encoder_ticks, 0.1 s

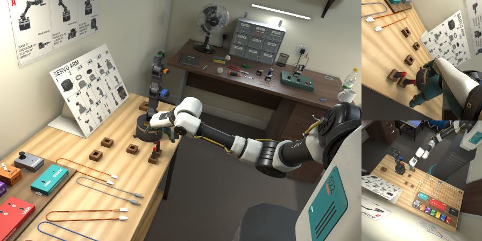R joints 8 37 92 19 -61 -3, 488 -504 102, 1 -34 -94, 100 2 0, 71, tips 15 -11 123, 16 106 124, 6 44 77, -10 41 66, -22 39 59. Torso joints 351. Base. Camera 263 329 758, 15 -82 -55, -94 -29 17
2145,2471,3098,2263,1357,2017,71,15,-11,123,16,106,124,6,44,77,-10,41,66,-22,39,59,351,0,0,2048

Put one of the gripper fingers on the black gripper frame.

2145,2471,3098,2263,1357,2017,71,15,-13,123,15,106,124,7,44,75,-10,40,66,-21,39,59,351,0,0,2048
